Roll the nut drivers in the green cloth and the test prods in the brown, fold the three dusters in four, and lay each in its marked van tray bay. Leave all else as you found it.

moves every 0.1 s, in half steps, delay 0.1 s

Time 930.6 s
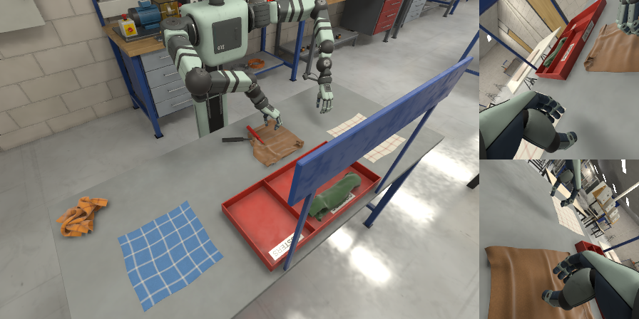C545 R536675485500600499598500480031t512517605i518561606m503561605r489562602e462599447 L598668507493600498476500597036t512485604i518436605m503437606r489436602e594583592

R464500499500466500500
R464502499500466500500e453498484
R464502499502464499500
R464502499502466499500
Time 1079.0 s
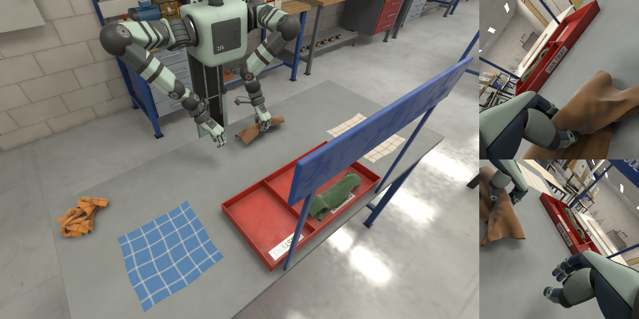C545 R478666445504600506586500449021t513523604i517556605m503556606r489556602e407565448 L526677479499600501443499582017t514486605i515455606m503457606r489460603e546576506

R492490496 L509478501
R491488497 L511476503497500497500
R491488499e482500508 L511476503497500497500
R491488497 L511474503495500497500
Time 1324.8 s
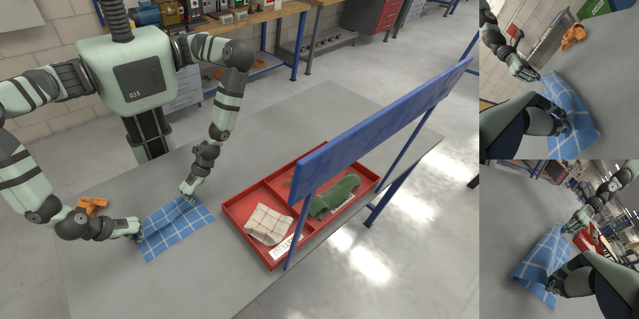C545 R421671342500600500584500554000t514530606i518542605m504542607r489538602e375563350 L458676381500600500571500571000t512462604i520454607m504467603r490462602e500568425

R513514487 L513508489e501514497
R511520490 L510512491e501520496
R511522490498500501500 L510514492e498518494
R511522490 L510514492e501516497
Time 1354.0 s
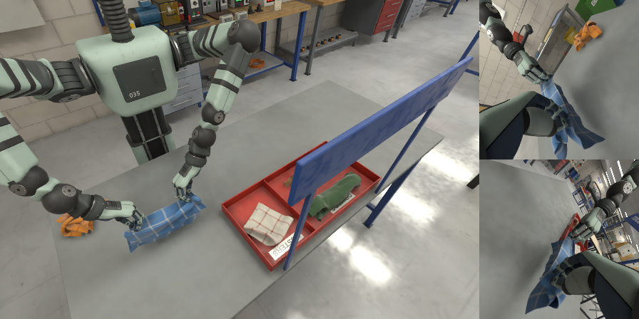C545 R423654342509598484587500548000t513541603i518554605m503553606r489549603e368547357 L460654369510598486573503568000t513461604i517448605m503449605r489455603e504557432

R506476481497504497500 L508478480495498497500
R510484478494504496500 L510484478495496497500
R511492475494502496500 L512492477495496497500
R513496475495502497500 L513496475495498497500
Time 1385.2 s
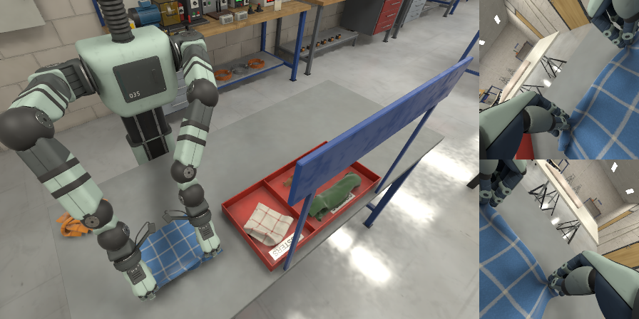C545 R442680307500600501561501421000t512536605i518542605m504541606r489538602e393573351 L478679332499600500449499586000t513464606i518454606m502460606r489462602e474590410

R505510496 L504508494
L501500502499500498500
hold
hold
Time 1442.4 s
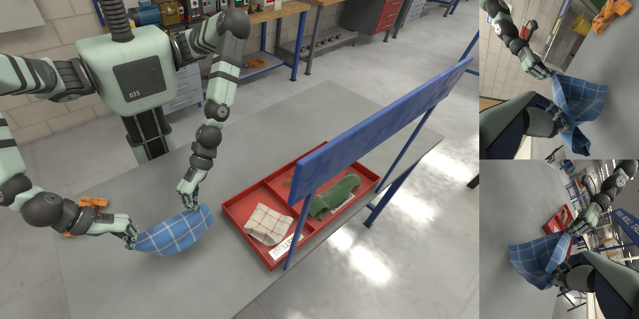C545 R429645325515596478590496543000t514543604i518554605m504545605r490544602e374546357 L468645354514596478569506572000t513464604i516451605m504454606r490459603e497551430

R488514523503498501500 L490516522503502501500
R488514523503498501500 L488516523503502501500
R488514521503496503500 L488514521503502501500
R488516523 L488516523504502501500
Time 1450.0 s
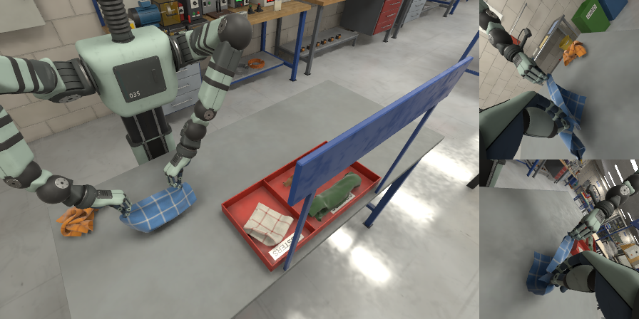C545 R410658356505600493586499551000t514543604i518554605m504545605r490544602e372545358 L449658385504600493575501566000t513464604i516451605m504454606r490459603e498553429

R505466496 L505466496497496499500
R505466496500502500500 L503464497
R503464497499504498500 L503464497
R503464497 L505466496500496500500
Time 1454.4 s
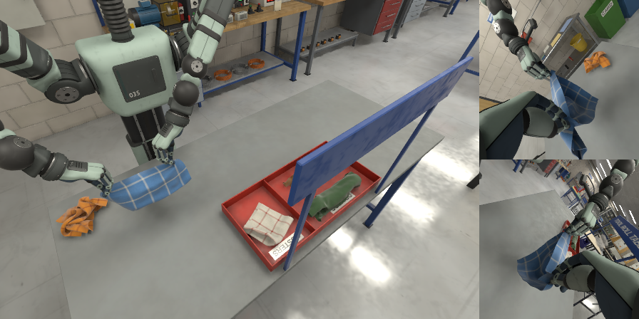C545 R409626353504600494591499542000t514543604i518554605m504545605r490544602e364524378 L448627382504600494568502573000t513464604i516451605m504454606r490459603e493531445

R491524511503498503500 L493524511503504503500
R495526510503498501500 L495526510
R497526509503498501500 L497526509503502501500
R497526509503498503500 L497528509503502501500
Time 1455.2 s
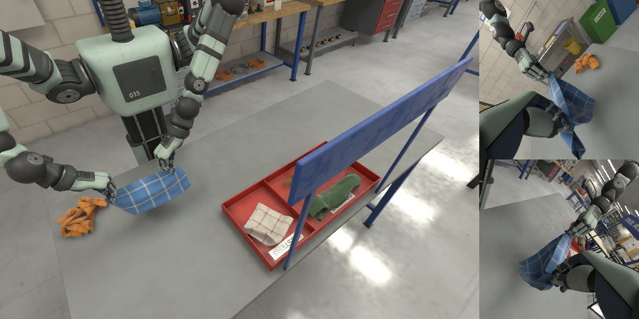C545 R407638356501600499589499546000t514543604i518554605m504545605r490544602e367530370 L446639385501600499571500571000t513464604i516451605m504454606r490459603e494538438

R504526511501498502500 L506524511
R511522513 L513522513500502500500
R515520514 L516522516
R518520515500498500500 L516522516500502500500
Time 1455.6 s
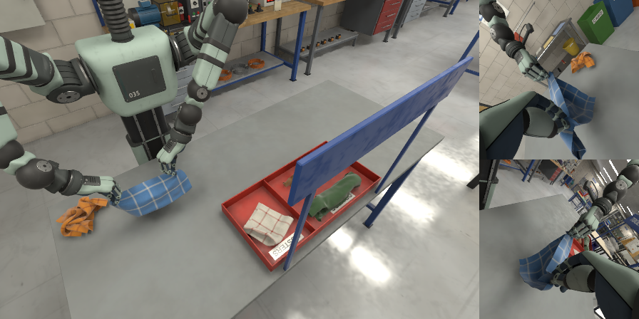C545 R408644358500600500588500547000t514543604i518554605m504545605r490544602e370535366 L447645387500600500572500569000t513464604i516451605m504454606r490459603e496543436

R516522516 L515520514
R515522514 L515522514
R515518514 L518520515500502500500
R518514515500498500500 L518516515
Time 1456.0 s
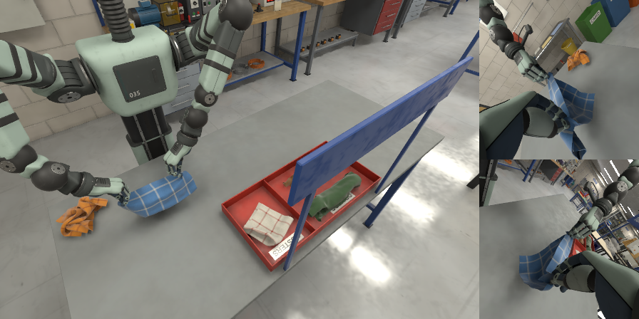C545 R411649361500600501588500548000t514543604i518554605m504545605r490544602e374538363 L450650390501600500573500568000t513464604i516451605m504454606r490459603e500546436

R518514517 L520514517
R520514517 L520514517
R520514517 L520514517
R518514517 L518514515e522518510
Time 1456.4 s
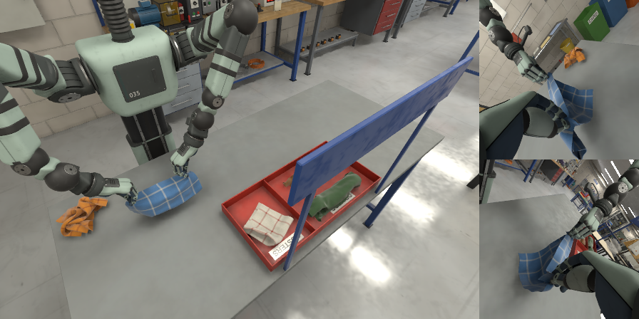C545 R415652363500600501587500549000t514543604i518554605m504545605r490544602e377540362 L454653392500600500573500568000t513464604i516451605m504454606r490459603e502548437

R518514515500498500500 L518516515500502500500
R518514515 L519516515
R518516515 L519514515
R518516515 L518514515
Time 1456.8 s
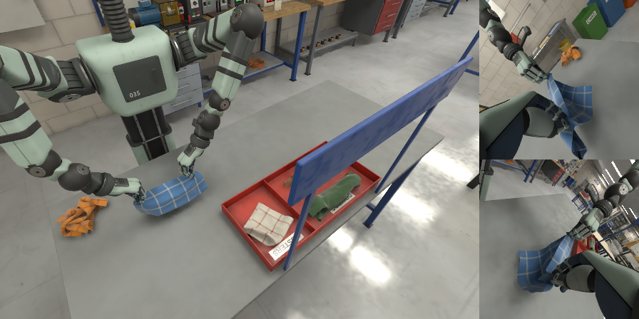C545 R419656367500600501587500549000t514543604i518554605m504544605r490544602e382544360 L458657396500600500574500567000t513464604i516451605m504454606r490459603e507552439

R519514515497498499500 L520514517
R522514516 L522514516
R523514518 L523514518500502500500
R523514518 L523516518
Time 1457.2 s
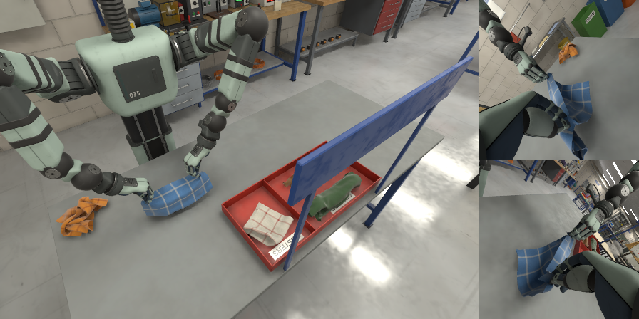C545 R424660370500600500586500550000t514543604i518554605m504544605r490544602e386547359 L463660399500600500574500567000t513464604i516451605m504454606r490459603e511554442

R522514516500498500500 L523516518
R520514517 L522514516
R521516519 L522514516
R521516519 L522516516499502498500
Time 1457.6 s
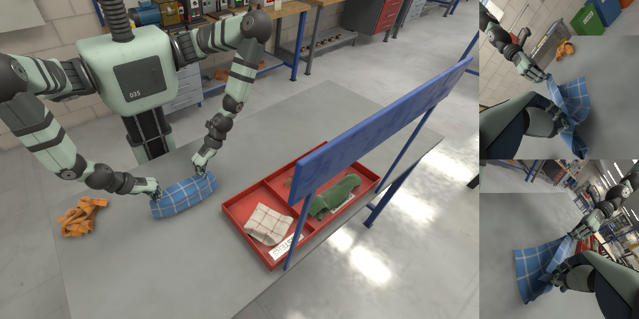C545 R428663373500600500586500551000t514543604i518554605m504544605r490544602e390549359 L467663402500600500575500567000t513464604i516451605m504454606r490459603e513556444

R522514516 L523516518
R519512515500498500500 L520514517
R512508511 L512508511
hold
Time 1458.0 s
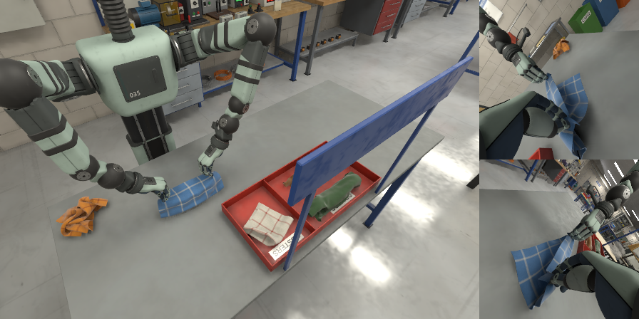C545 R433666376500600500586500551000t514543604i518554605m504544605r490544602e395553359 L472667405501600500575500566000t513464604i516451605m504454606r490459603e516559447

hold
hold
hold
hold
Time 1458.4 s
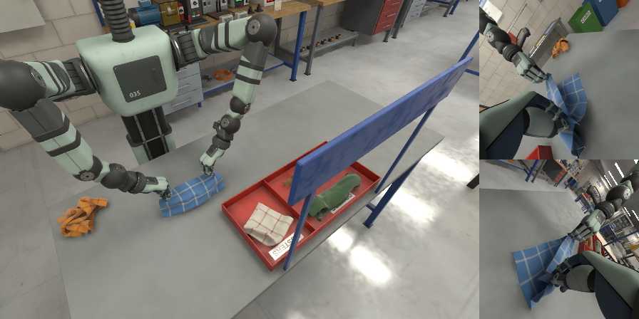C545 R434667377500600500586500552000t514543604i518554605m504544605r490544602e395553359 L473667405501600500575500566000t513464604i516451605m504454606r490459603e516559447

R498500501 L498498501
hold
R496498501
R496498501
hold
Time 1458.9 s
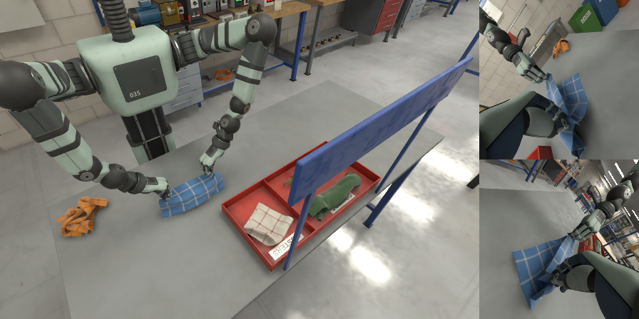C545 R434667376500600500586500552000t514543604i518554605m504544605r490544602e395553359 L473667405501600500575500566000t513464604i516451605m504454606r490459603e516559447

hold
R502504512500504500500 L504504507500504500500
R505508522500506500500 L509510514500506500500
R506508525500506500500 L512512517501508502500
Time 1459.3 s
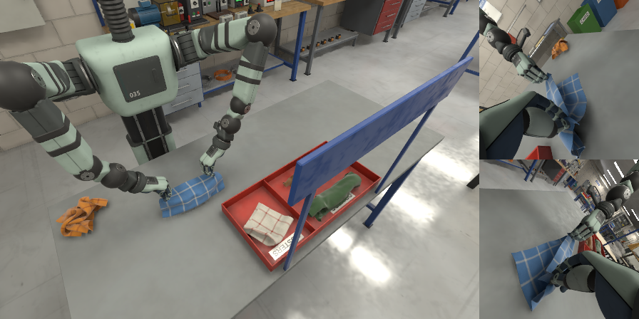C545 R434667378500600500587500550000t514543604i518554605m504544605r490544602e395553359 L473668406501600500576499565000t513464604i516451605m504454606r490459603e516559447

R506508525500506500500 L512510517501508502500
R504508526500508500500 L512510517500506500500
R504508526500508500500 L512510517500506500500
R504508526499506498500 L511510515500508500500
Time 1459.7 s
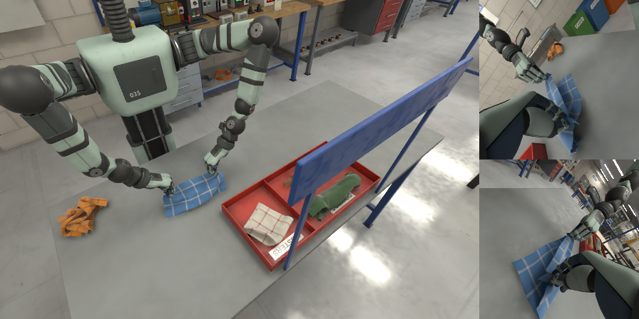C545 R435669383500600501589500545000t514543604i518554605m504544605r490544602e398556359 L476670410500600500580500561000t513464604i516451605m504454606r490459603e518561448

R504508526499506498500 L511512515500508500500
R506510525500508500500 L511512515500508500500
R504512524500508500500 L509512514500508500500
R503512522498506501500 L509514514500506500500
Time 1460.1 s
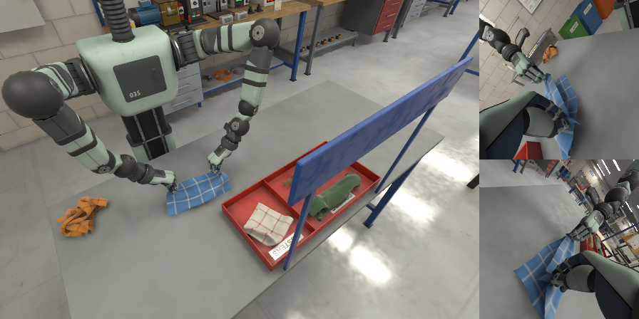C545 R437672388500600500591500540000t514543604i518554605m504544605r490544602e401558359 L479673413499600500583500555000t513464604i516451605m504454606r490459603e519563450

R503512522500506500500 L509514514499506498500
R504512524500506500500 L509512514499508498500
R502512525500508500500 L508512512500508500500
R501512523500508500500 L508514512500508500500
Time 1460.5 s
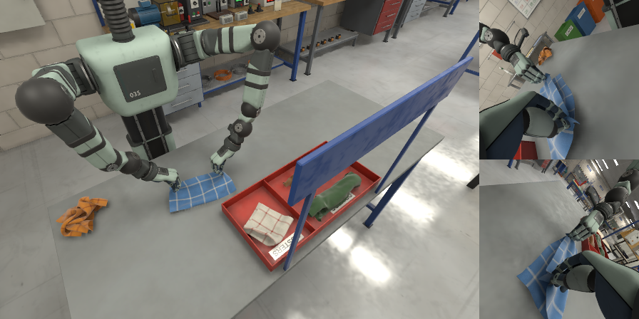C545 R438675393500600500593500536000t514543604i518554605m504544605r490544602e404562359 L481676415500600500586500551000t513464604i516451605m504454606r490459603e520565450

R502512520499506498500 L508512512500508500500
R502506514 L504506507
hold
hold
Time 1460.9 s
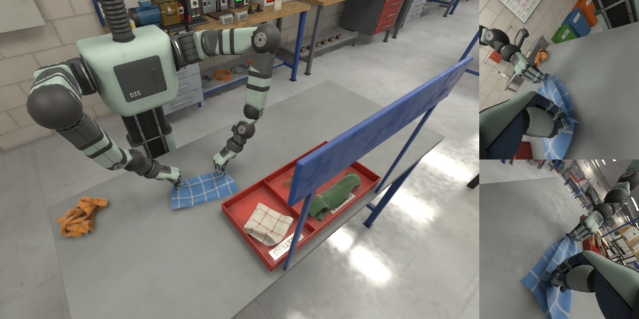C545 R439677397500600500595500532000t514543604i518554605m504544605r490544602e407566360 L483678417500600500588500547000t513464604i516451605m504454606r490459603e520567450

R496500501
hold
L499500503
R499504504 L501504502500502500500
R499510509 L501508504500504500500
R499514509 L501510504
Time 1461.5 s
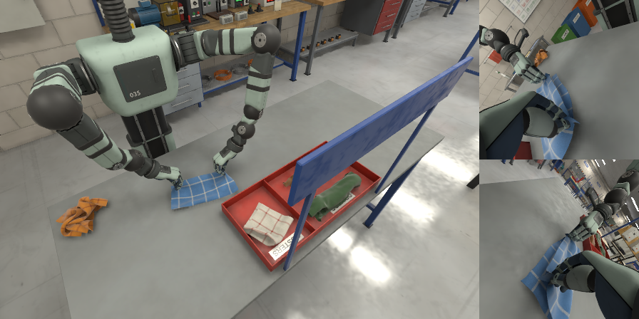C545 R439677397500600500595500532000t514543604i518554605m504544605r490544602e408568360 L483679417499600500589500546000t513464604i516451605m504454606r490459603e520567449

R499512509 L501510504499504498500
R499512511 L501510504
R499512511501500502500 L503508503500504500500
R497512509 L503508503500504500500
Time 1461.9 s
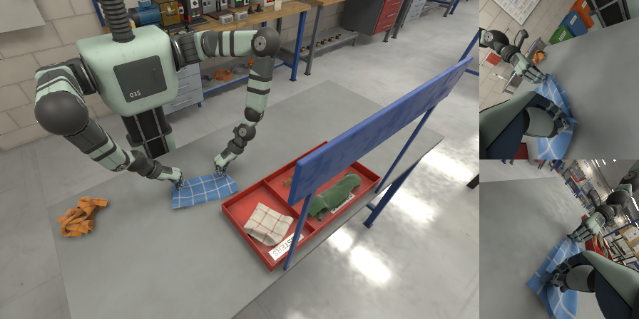C545 R439680399500600500595500532000t514543604i518554605m504544605r490544602e409570360 L484681418500600500590500544000t513464604i516451605m504454606r490459603e520569448

R499512509 L501508504
L499506503
hold
hold
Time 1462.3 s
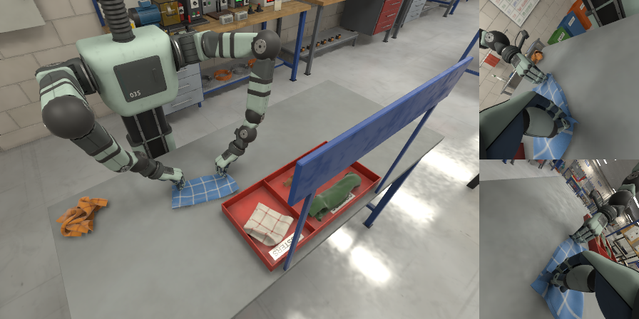C545 R439682401499600501595500532000t514543604i518554605m504544605r490544602e410573360 L484683418500600500591500542000t513464604i516451605m504454606r490459603e520570448

hold
Rt501520489i500488496m500495497r500502500 Lt503477488i501513495m500508496r500498500
Rt500501498i500497499m500506500r499510501 Lt501495497i502501499m499497499r499491501
Rt499482501i500508500m500513500r500515500 Lt499516501i502489501m499484500r500482501
Rt498474502i499511501m500518501r500516500 Lt499524501i501484501m500481500r500480500
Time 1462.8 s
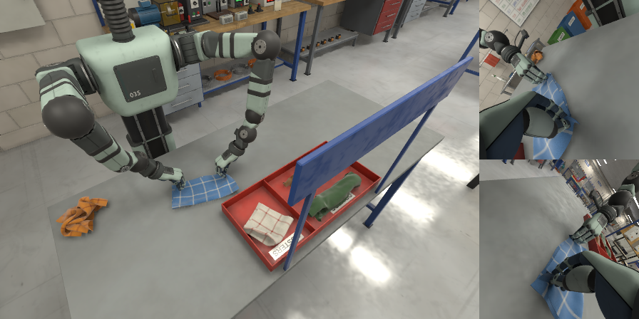C545 R439682401499600500595500532000t515542603i518555605m504546604r489550603e410573360 L484683418500600500591500542001t514464604i517450605m503452606r489454603e520570448

Rt499474501i499513501m500516501 Lt499525500i500484500m500484499
Rt499481500i500506501m500511501r500508500 Lt500514499i500492499m500492499
Rt499491499i500502500r500505500 Lt500504499r500495499
Rm500502500
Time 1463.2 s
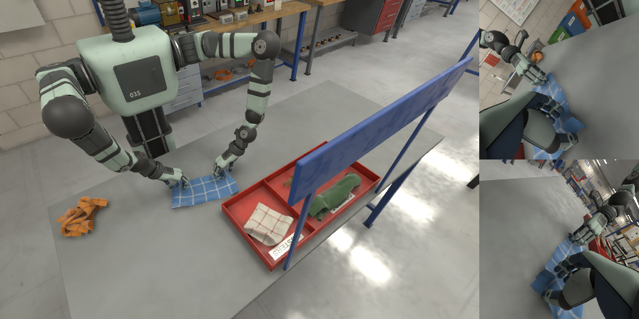C545 R439682401499600500595500532039t513514605i517566606m504565606r489565602e410573360 L484683418500600500591500542041t513488604i518434605m503434605r489436603e520570448

hold
Lm500501500
hold
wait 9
R496488501 L501484502
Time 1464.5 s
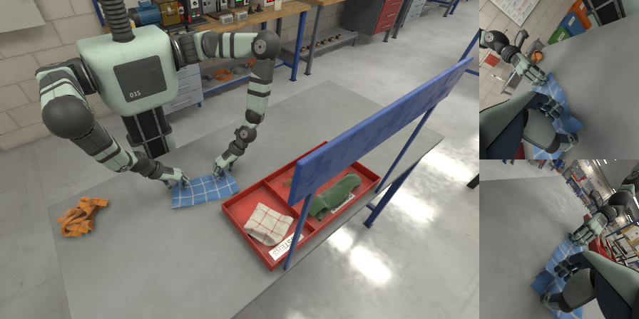C545 R439682401499600500595500532040t512513604i517566606m504565605r490566602e410573360 L484683418500600500591500542040t513487604i518434605m503435605r489434602e520570448

R496474501497500499500 L501470502
R496468501 L501464502500502500500
R494470500 L501466502
R488474489500502500500 L497476497
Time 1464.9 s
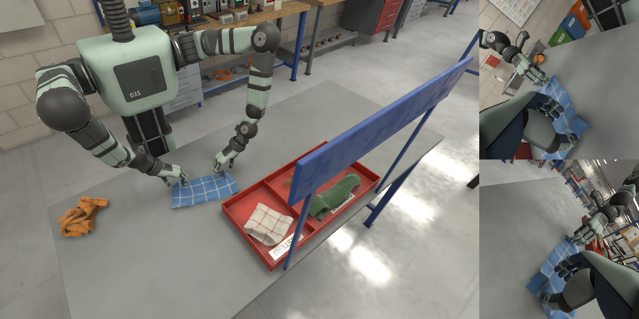C545 R439677401500600499595500532040t512513604i517566606m504565605r490566602e409567361 L485676418500600500591500542040t513487604i518434605m503435605r489434602e520564450

R482478478500506500500 L493484492
R479480475500508500500 L490486489499502498500
R477482476500510500500 L489486487
R478480478500510500500 L490488489500502500500
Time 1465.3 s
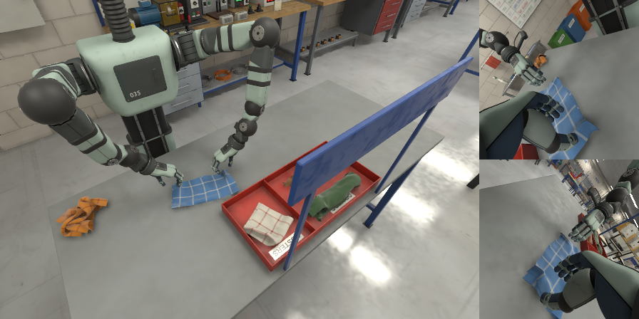C545 R436673396500600499596500528040t512513604i517566606m504565605r490566602e405563360 L484674416500600500591500541040t513487604i518434605m503435605r489434602e519562450

R478480478500508500500 L491488490
R478480478500508500500 L492488490
R479480475500508500500 L492488488500502500500
R479480475500508500500 L492488488e497496499
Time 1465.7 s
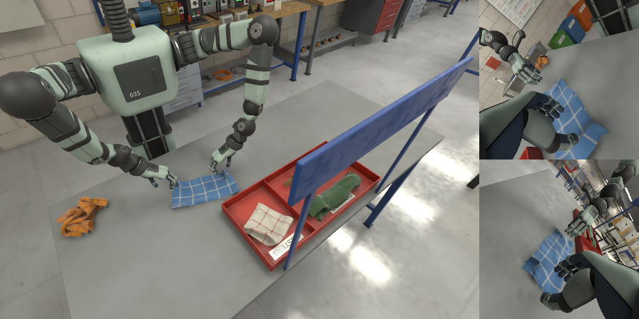C545 R431668391500600499598500521040t512513604i517566606m504565605r490566602e398558358 L482671414500600500592500540040t513487604i518434605m503435605r489434602e518560448

R479482475500508500500 L492486488500502500500
R480482477500508500500 L491486490
R481480479499508498500 L491488490
R486488488
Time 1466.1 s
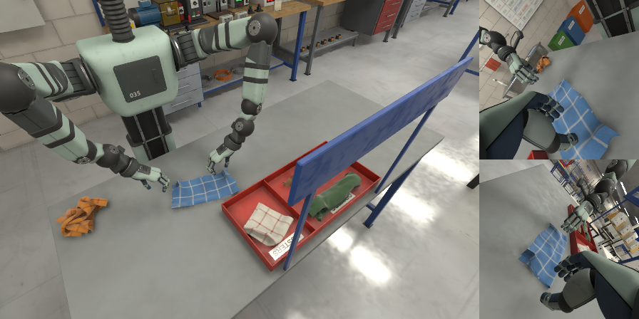C545 R427664385500600499599500515040t512513604i517566606m504565605r490566602e389552357 L481669411500600500592500539040t513487604i518434605m503435605r489434602e516559448

R492496496500502500500 L497496499
hold
R501500502 L501500502
hold
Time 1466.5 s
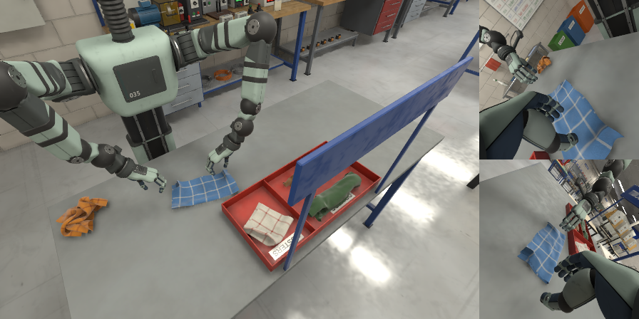C545 R426663384500600500599500514040t512513604i517566606m504565605r490566602e388552357 L480668410500600500592500539040t513487604i518434605m503435605r489434602e516558448

hold
R486498490500502500500 L487502494500502500500t500504500i500496500m500496500r500496500
R476498478500504500500 L477506482500504500500t500507500i500493500m500492500r500492500
R472500473500504500500 L474508477500504500500t500507500
